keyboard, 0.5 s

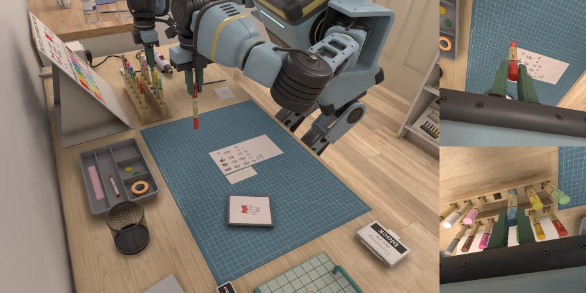R -238 475 1005, 0 100 0, 45 0 -89, 15. L -65 424 738, 0 100 0, 85 0 53, 15. Base. Camera 652, 1 65 76, 100 -1 0

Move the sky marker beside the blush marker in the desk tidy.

R> a16 r19 w34 x15 L> x15
